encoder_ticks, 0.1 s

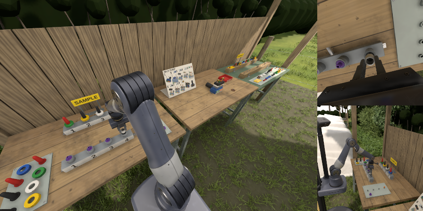R joints -10 37 88 0 55 10, 506 80 968, 0 0 -100, 0 -100 0, 27. Torso joints 546. Base. Camera 11 108 1579, 62 -41 -67, -55 -84 0
1933,2469,3052,2049,2672,2164,27,546,0,0,2048

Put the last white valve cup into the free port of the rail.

1934,2470,3052,2049,2670,2163,19,546,0,0,2048
